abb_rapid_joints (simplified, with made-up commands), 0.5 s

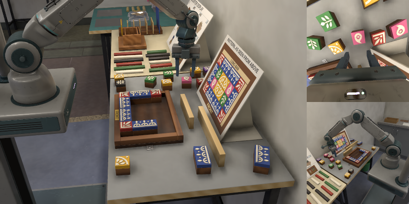R joints -9 50 14 82 -18 54 -46, 627 163 83, -3 -9 -100, 97 -24 -1, 53. Torso joints 532. Base. Camera 393 -972 640, 7 85 -52, 99 -10 -3
MoveAbsJ [-8.8,49.7,14.1,81.7,-18.4,54.1,-46.4], v10, fine, tool0;
g_MoveTo 52.6;
Set_torso [531.9];
Set_base [0.0,0.0,0.0];

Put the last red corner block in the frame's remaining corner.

MoveAbsJ [-9.6,61.7,16.2,58.1,-21.9,64.9,-61.4], v200, fine, tool0;
